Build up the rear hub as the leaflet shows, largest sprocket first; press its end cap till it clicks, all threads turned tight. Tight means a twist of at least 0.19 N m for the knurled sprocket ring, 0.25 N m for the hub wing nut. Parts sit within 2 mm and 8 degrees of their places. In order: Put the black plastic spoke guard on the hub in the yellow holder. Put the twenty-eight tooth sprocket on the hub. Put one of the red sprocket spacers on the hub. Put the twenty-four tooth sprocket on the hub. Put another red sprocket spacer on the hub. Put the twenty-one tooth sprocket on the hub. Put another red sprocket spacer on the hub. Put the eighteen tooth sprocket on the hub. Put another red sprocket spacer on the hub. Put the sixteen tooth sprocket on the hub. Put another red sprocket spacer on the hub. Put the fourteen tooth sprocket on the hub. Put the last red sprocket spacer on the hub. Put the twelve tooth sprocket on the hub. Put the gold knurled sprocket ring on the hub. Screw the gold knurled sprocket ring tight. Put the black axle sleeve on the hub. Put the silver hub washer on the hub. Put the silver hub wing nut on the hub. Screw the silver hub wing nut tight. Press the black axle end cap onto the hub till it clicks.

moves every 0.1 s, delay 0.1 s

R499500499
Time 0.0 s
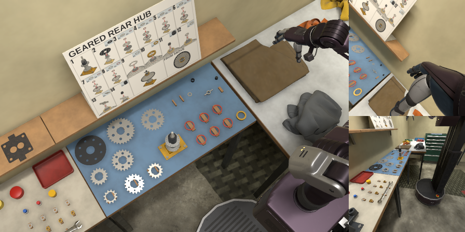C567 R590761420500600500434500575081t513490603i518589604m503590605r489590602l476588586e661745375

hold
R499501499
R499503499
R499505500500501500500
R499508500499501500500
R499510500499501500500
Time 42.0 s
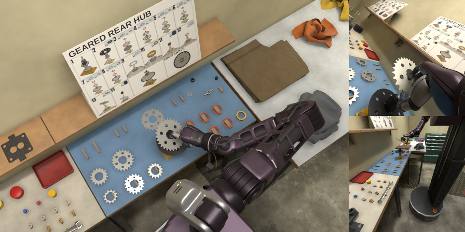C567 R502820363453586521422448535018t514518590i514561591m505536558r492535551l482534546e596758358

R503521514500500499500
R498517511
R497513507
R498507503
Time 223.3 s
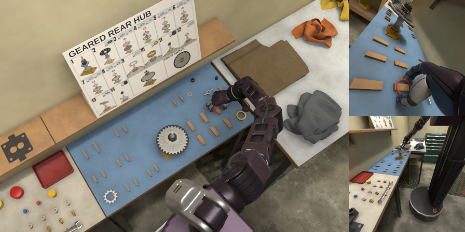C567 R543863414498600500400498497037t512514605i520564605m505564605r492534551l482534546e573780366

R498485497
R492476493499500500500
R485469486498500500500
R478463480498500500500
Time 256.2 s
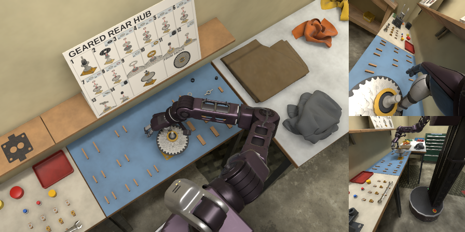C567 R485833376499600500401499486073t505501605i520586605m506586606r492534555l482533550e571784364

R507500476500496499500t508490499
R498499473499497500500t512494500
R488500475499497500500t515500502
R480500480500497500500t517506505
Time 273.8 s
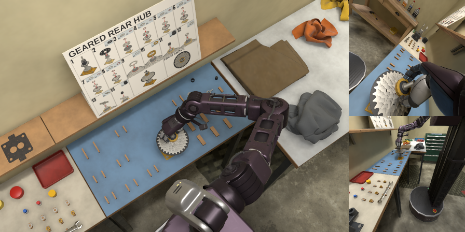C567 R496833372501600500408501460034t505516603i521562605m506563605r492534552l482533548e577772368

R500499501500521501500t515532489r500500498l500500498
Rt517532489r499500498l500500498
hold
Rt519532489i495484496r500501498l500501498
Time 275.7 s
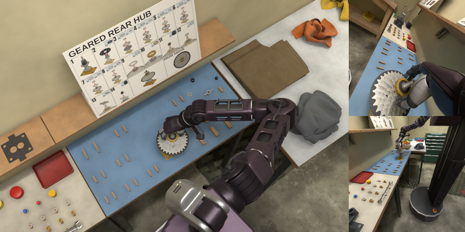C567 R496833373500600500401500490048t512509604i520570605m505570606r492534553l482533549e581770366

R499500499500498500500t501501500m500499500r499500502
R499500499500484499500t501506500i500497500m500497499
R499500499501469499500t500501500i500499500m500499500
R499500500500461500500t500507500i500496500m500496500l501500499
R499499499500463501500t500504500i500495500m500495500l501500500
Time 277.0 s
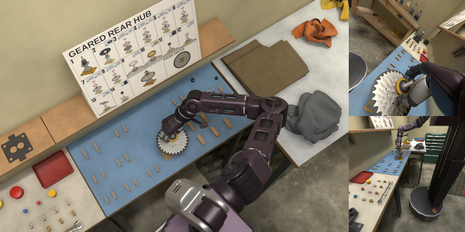C567 R496833373500600500410500457034t508517604i521563605m506564605r491533553l482533548e577772368

R499499500500524500500t513531489r500500498l500500498
Rt518531489m499482494r500500498l500500498
Rt520532489m498482494r500500498
R500499499500501500500
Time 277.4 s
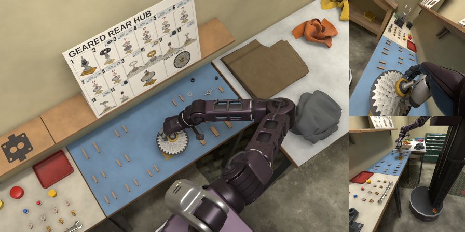C567 R496833373500600500401500489032t502518603i523562605m506563605r492533550l482533545e581770366

Rt520532488i495484496r500501498l500501498
hold
Rt514525493i496487497m499488496l500500499
Rt506509499i498495499m500496499r500500501l500499501
Rt500499500i500501500m500501500l500500501
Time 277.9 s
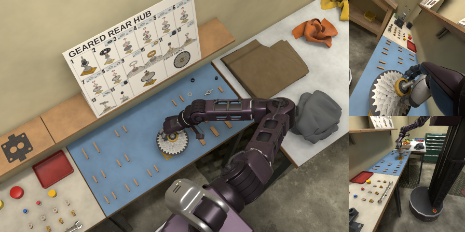C567 R496833373500600500401500489032t503518603i523563605m505563605r492534548l482534543e581770366

Rt500497500i500503500m501503500r500499501l500500501
Rt501495500i501505500m500504500
Rt506488500i499510500m500510500r500500503l500500501
Rt508490501i498508500
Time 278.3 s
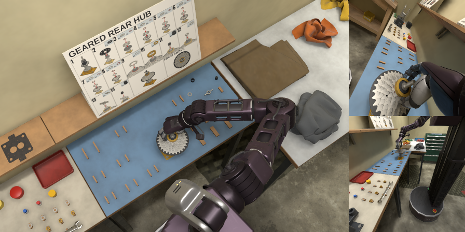C567 R496833373500600500401500490041t503514603i523567605m505567605r492533549l481534544e581770366

Rt508495501i497502500m500502500r500499503l501499504
R499498499t505500501r500500502l501499504
R499490499t503502500r500500502
R499481499
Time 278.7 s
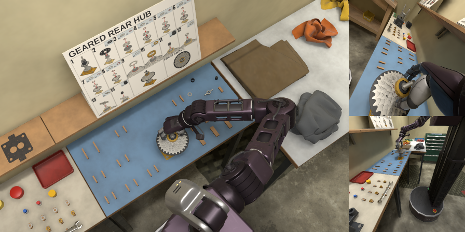C567 R496833373500600500400500490052t511506604i520571605m505571605r492533553l482533548e581770366

R499476499t501501500r500500502l500500501
R499475500l500500501
R500475499
R500477499r500501501
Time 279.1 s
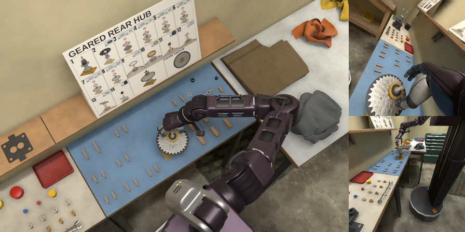C567 R496823373500600500400500490051t513508604i520571605m505571605r492533555l482533550e582766367

R499485499
R499495499
hold
hold
hold
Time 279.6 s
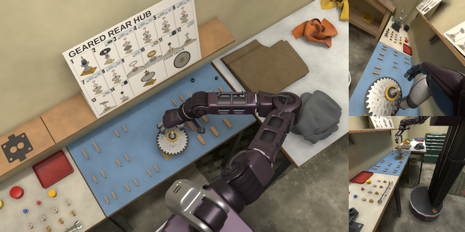C567 R496818373500600500400500490051t513508604i520571605m505571605r492534556l482533550e583763367

R499499499
Re501502501
Re502505501
Re502508501
Re502509500
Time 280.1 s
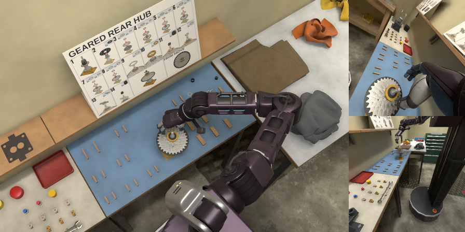C567 R496818373500600500400500490051t513508604i520571605m505571605r492534556l482533550e583765368

Re502510500
R499499499e502510501
Re502513501
Re502514501
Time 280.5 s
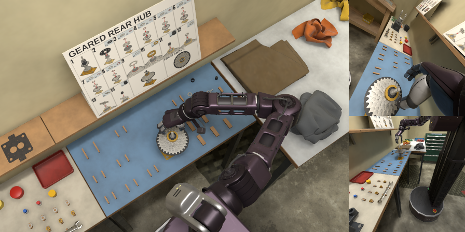C567 R496818373500600500400500490051t513508604i520571605m505571605r492534556l482533550e584769368

Re501515501
Re501515501
Re501514501
R499500499e501512500
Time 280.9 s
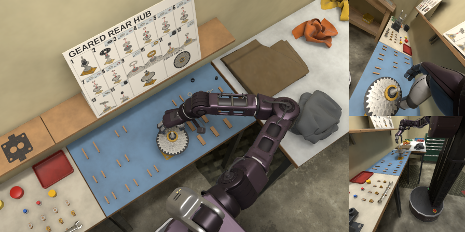C567 R496818373500600500400500490051t513508604i520571605m505571605r492534556l482533550e584775369

Re500509500
Re501506500
R499501499
Re501501500
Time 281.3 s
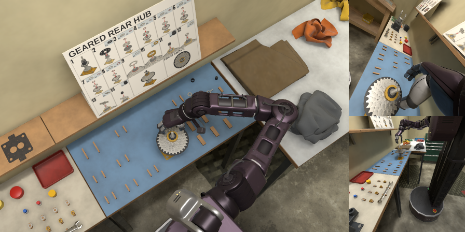C567 R496818373500600500400500490051t513508604i520571605m505571605r492534556l482533550e584779369

hold
hold
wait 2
Rt500497501i498504501m499493498
Rt500491501i496511501m499478487
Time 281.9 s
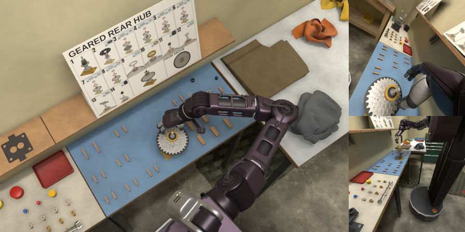C567 R496818373500600500400500490051t513508604i520571605m505571605r492534556l482533550e584780369

Rt500485499i495514499m499470472
Rt500486498i494512497m501475463
Ri496507498m501488472
Rt500495499m501496489
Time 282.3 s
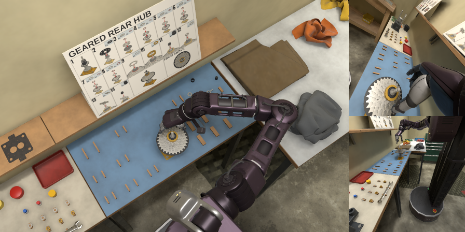C567 R496818373500600500400500490056t512494604i515585605m504540577r492534556l482533550e584780369

Rm500499495
hold
R501501502501500500500t500514501i500491501
R503506510505501500500t500512501i500489501
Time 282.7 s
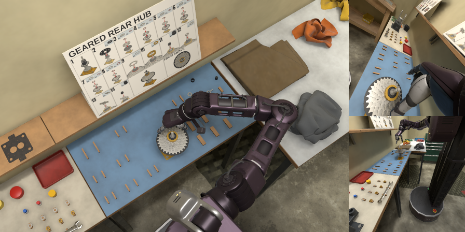C567 R496818373500600500400500490061t512489603i513589604m505536563r492534556l482533550e584780369

R506513521508501501500t500514501i500487501
R509522531511501501500t500512500i500487500
R512528538512502501500t500513500i500487500
R513529542513502501500t500511500i500489500
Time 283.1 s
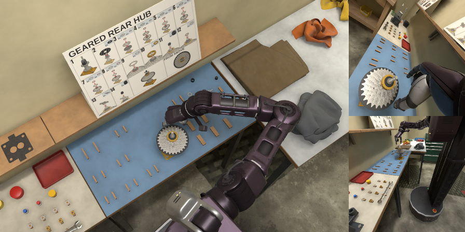C567 R498823381499599510400500491037t512505605i513573605m505536563r492534556l482533550e586779367

R514528545513502501500t500510500i500493500
R513526546513502501500i500495500
R514525548514502501500t500502500i500496500
R514522547514502501500t500501500
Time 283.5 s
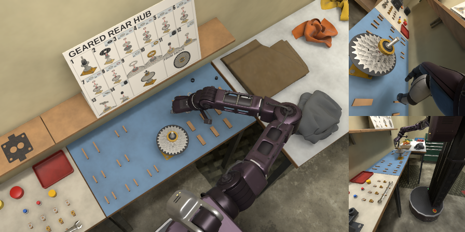C567 R504835401498596527400500494018t512518605i513562605m505536562r492534556l482533550e588780366

R514520548513502501500t501509498i501489498m500501499r500500498l500500499
R514520550511502501500t500503499i500497499m500501500r500499500l501500500
R515520551508501500500t500499500i500501500r500500501
R514520550m500500501r500500501l500500501
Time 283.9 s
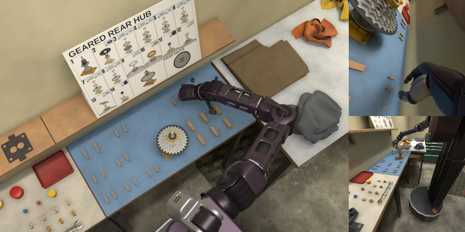C567 R511844422498590544400500497009t513524604i513554604m505537562r492534555l482533549e585785367

R513519547
R510519538
R507517528
R504514517
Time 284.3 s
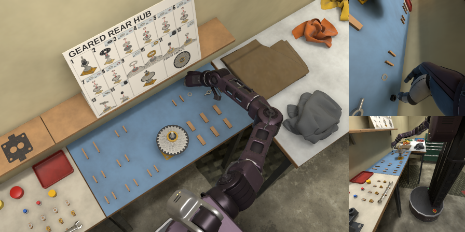C567 R517853441498589546400500497015t513520604i513558605m505537563r492534556l482533550e575795370

R501510508
R500505502
hold
R499499499
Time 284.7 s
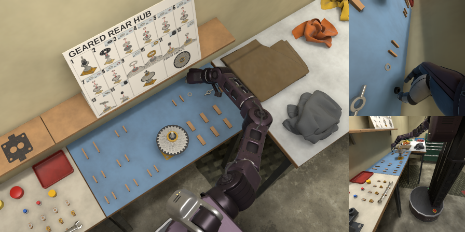C567 R518857446498589546400500497015t513520604i513558605m505537563r492534556l482533550e568799371

hold
R499501500
R499506504
R499511507
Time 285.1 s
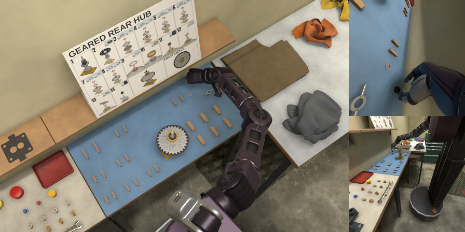C567 R518858447498588547400500497015t513520604i513558605m505537563r492534556l482533550e568799371

R499513507
R499511506501501500500
R500507503
R500504501
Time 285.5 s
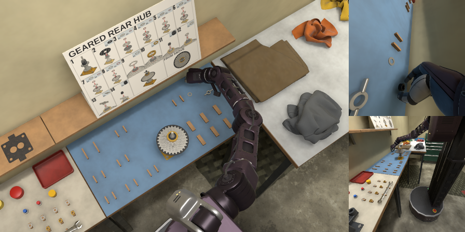C567 R518863450498588547400500497015t513520604i513558605m505537563r492534556l482533550e561802372

R500501500500500500500
R499499499
hold
Rt500506500i499496500
hold
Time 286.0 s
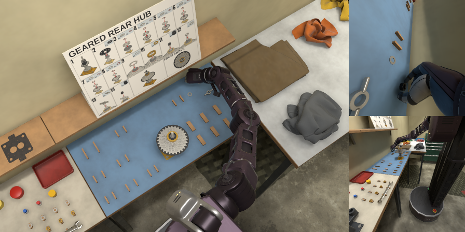C567 R518864450498588547400500497015t512520604i513558605m505537563r492534556l482533550e559803372

Ri500496500
Rt500504500i500496500
Rt500504500i500496500
Rt500504500i500496500
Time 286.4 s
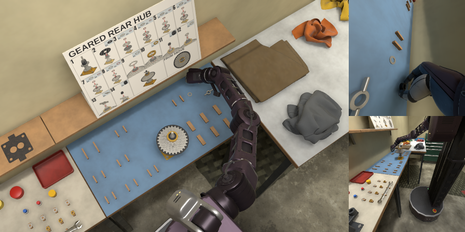C567 R518864450498588547400500497007t512526605i513554605m505537563r492534556l482533550e559803372

Rt501502499i501498499
Rt501506498i501494498m500500498r500500498l500500498
Rt501508497i501492497m500500497l501500498
Ri501493498r500500497
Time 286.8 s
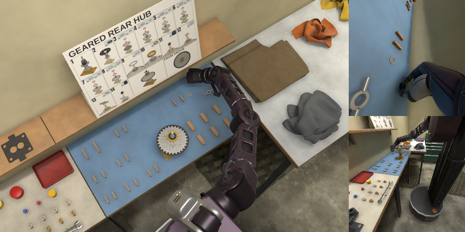C567 R518864450498588547400500497005t512527604i513552605m505537562r492534555l482533549e559803372

Ri501493498m500500497l501500498
Rr500500498
Ri501493498m500500497r500500498l500500498
Rr500500498l500500498
Rt501507498m500500497r500500498
R500498498r500500498l500500498
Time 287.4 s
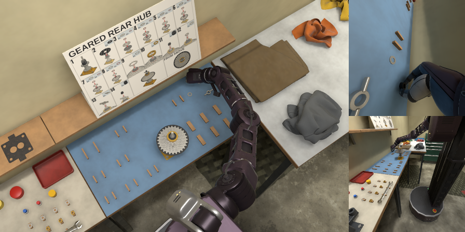C567 R518864450498588547400500497004t513528604i513552605m505537557r492534551l482533546e559803372

hold
Rm500500498r500501498l500501498
hold
hold
R500492498
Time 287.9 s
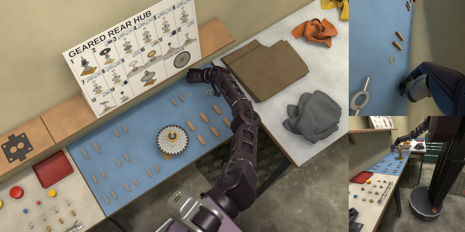C567 R518864450498588547400500497004t513528604i513552605m505537554r492534548l482534543e559803372

R499484497m500501499r499501499l500501500
R497477488
R494474476e538481495
R491470463
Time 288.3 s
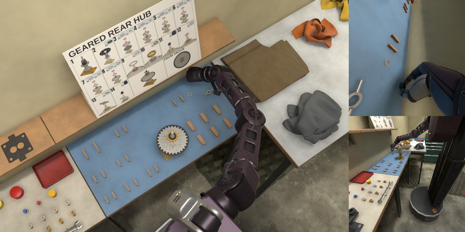C567 R518858449499588547400500498004t513528604i513552605m505538553r491535548l482535543e565800372

R488469455
R486468452500498500500
R486469451499497500500
R486470450499493501500
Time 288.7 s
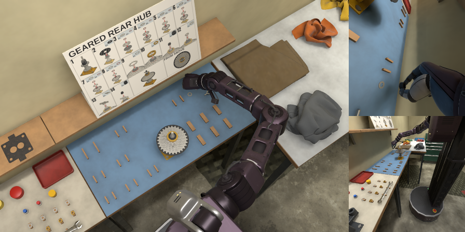C567 R513846432499588548400500497004t513528604i513552605m505538553r491535547l482535543e581788369

R487471450499489501500
R487472450499487501500
R486473450498487501500
R485474450498487501500
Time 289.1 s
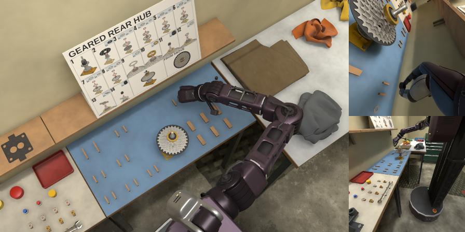C567 R508834412492588547401499484004t513528604i513552605m505538553r491535547l482535543e589778365

R485475449499486501500
R486478448499486501500
R486480449499486500500
R487485455499486501500
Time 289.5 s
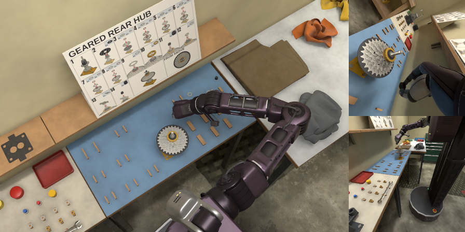C567 R501824391482588543406498466004t513528604i513552605m505538553r491535547l482535543e592772363

R489490463499486501500
R492496473499489501500
R494501482499493500500
R496502491
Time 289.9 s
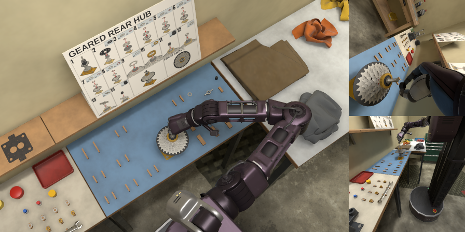C567 R497819375474589538414497449004t513528604i513552605m505538553r491535547l482535543e592772363

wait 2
R499500499
hold
R499502499
R499504499501500500500
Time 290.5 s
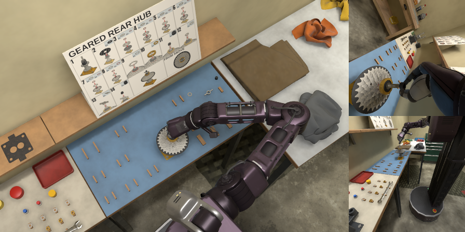C567 R496820373473589537415496447004t513528604i513552605m505538553r491535547l482535543e591773364

R499504499
R499503499
R499502499
R499502499
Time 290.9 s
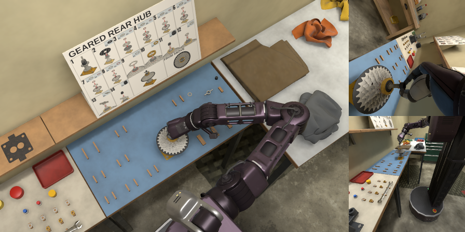C567 R496821373473589538415497447004t513528604i513552605m505538553r491535547l482535543e591774364

R499502499
R499502499
hold
hold
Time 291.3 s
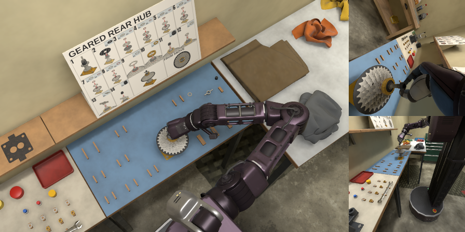C567 R496822373473589538415497447004t513528604i513552605m505538553r491535547l482535543e591774364

Rr500501499
Ri500498500
Rt499497502i499502502m500499510r500498508l500498507
Rt499498502
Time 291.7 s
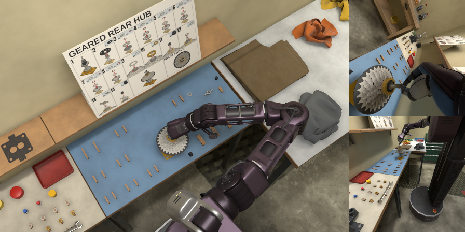C567 R496822373473589538415497447000t514534602i514546603m505538553r491536547l482535543e591774364

R499500500t499499502i500500502
R499501500t500502501i500497501
Rt500503500i500498500
Rt500504500i500501499l501500500
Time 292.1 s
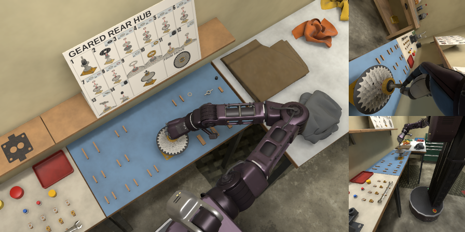C567 R496822373473589538415497447000t513532604i513547606m505537562r491533555l482533550e591774364

Rt500503499i501494498
R499500499t501506498i502490497m500500497r500501498l501500498
R499499499r500500497
R499499500t501506498i502490497
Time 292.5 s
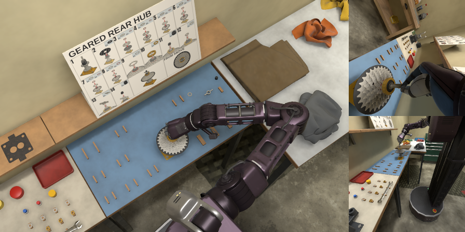C567 R496822373473589538415497447000t513535604i514545606m505537562r491534555l482533550e591774364

Rt501507497i501490496m500500497r500500498l500500498
R499499500r500500498
R499499499m500500497r500500498l501500498
R499499498m500500497r500500498l501501498
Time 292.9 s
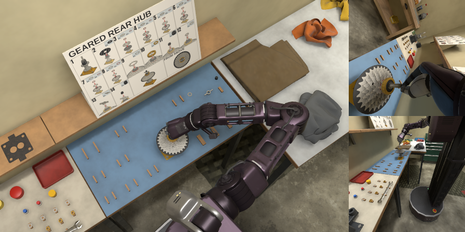C567 R496822373473589538415497447000t513535604i514543605m505537558r491534552l482533547e591774364

Rr500500498
R500500498m500500498r500501498l500500498
Rm500500498r500501498l500500498
R500500499t501503499i501496499m500501498
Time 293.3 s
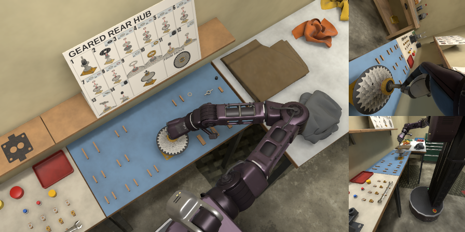C567 R496822373473589538415497447000t512535604i514543605m505537555r492534549l482534545e591774364

Ri501497499m500500501r500501500l500501500
R500500500r500501501l500501501
R500500500t500503499m500499503r500500502l500500502
R500500500
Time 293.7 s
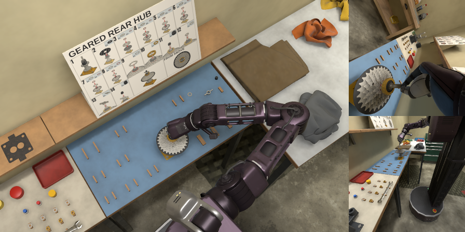C567 R496822373473589538415497447000t513534604i514544605m505537555r492535549l482534544e591774364

R499500501
Rm500500501
R499500500
R499501499501500500500i500494498
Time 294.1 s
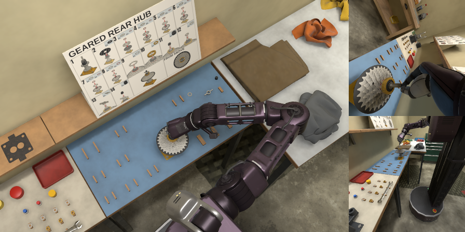C567 R496822373473589538415497447000t512535604i514544606m505537557r492535550l482534546e591774364

R499501498
R499502498
hold
Ri501496499
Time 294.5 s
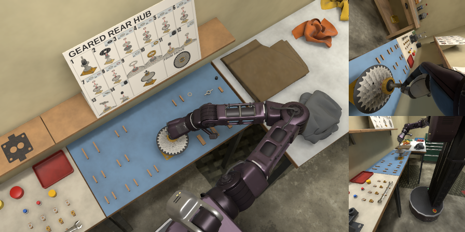C567 R496822373473588538415497447000t512534604i514543605m505537557r492535550l482534546e591774364

hold
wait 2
R500494499498498498500
R502488500497495496500
R510487500496492494500
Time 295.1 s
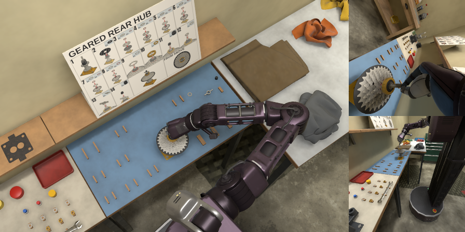C567 R496822373474589537416497446000t512534604i514543606m505537557r492535550l482534546e591774364

R521490500494489492500
R532494499493487491500
R539498499492486490500
R542501499492486489500
